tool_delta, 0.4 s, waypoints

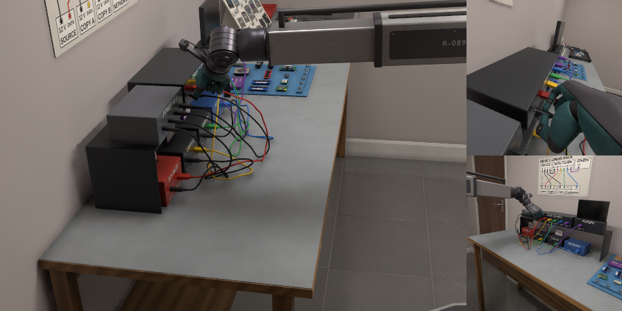R -121 587 1471, -48 87 8, 22 3 98, 0, tips 17 38 103, 21 58 105, 7 32 69, -8 28 63, -17 31 56. Base. Camera 777, -2 46 89, 100 4 0

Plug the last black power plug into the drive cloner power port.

R506500502500500500500t504518487i502482487m500500500r500500499l501500501 B500500500
